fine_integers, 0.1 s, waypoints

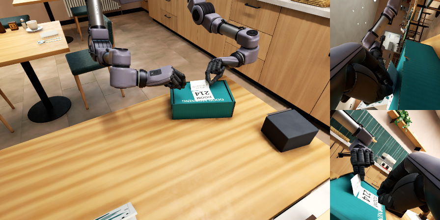R 613 -151 132, 28 61 -74, 31 67 67, 0, tips 14 45 124, 21 55 126, 5 57 124, -12 41 61, -27 38 55. L 628 -1 98, 32 -74 -59, 54 66 -53, 0, tips 15 -43 124, 21 -53 125, 5 -50 125, -12 -41 60, -27 -39 54. Base. Camera 1125 -532 567, -65 39 -66, 55 83 -4
61342,-15096,13186,6033,27294,10494,0,1443,4488,12350,2106,5458,12593,500,5719,12429,-1151,4108,6074,-2728,3830,5487,62775,-75,9814,5319,23471,-9811,0,1487,-4292,12371,2097,-5331,12496,500,-4984,12512,-1155,-4138,6002,-2739,-3877,5426,0,0,0

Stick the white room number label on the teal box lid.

62990,-12589,13186,5893,27357,10502,0,1540,4759,12263,2108,5264,12457,500,5716,12504,-1165,4103,5992,-2751,3921,5403,62682,5,9925,5371,23420,-9861,0,1486,-4612,12263,2103,-5094,12413,500,-4893,12376,-1146,-4156,5953,-2712,-3863,5356,12,23,-4
